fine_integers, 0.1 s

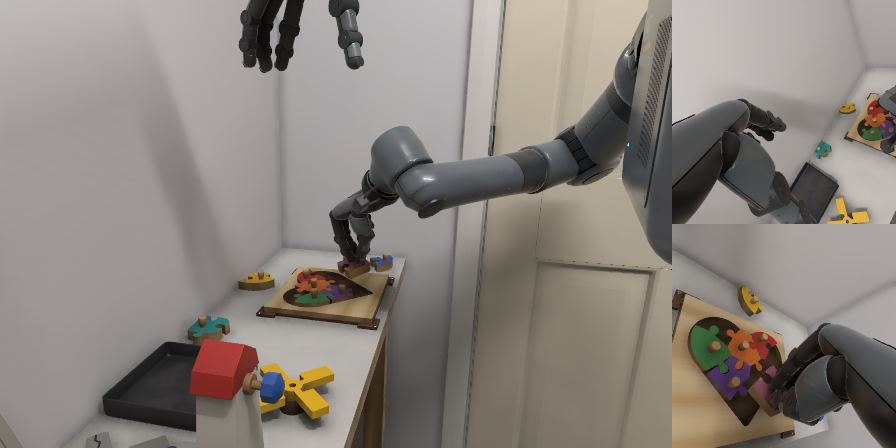R 503 -271 87, -4 -24 -97, 93 -36 5, 2, tips 17 36 123, 24 54 125, 6 56 125, -13 42 57. L 449 -2 403, 0 0 -100, -96 26 0, 96, tips 17 13 122, 29 -106 123, 6 -107 125, -18 -107 121. Base. Camera 181 509 376, 41 -87 -27, -91 -42 1
50298,-27105,8701,24441,16603,-2496,206,1698,3633,12313,2413,5424,12463,560,5554,12474,-1345,4177,5681,44943,-229,40267,-19074,24959,-35,9600,1684,1267,12194,2906,-10600,12348,560,-10692,12459,-1799,-10701,12100,0,0,0

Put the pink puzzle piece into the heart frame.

49377,-26343,7492,23952,17253,-2810,0,1791,4417,12073,2418,4980,12262,560,5084,12271,-1335,4181,5673,45009,-227,40253,-19067,24972,-48,9600,1685,1263,12196,2906,-10597,12349,560,-10689,12460,-1799,-10703,12099,-4,-1,-2
